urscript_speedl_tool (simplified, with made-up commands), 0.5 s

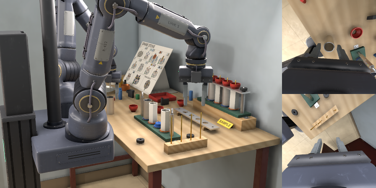R 183 343 1173, 0 100 0, 100 0 -9, 49. L -150 459 1666, 0 100 0, 100 0 -9, 55. Base. Camera 549, 0 26 97, 100 0 0

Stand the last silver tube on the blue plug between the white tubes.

right: speedl(in_tool([0.000, 0.000, 0.000, 0.00, 0.00, 0.00]), a=5)
right: rq_move(142)
left: speedl(in_tool([-0.002, 0.000, 0.033, 0.01, 0.00, 0.01]), a=5)
left: rq_move(255)
set_base([0.000, 0.000, 0.000])
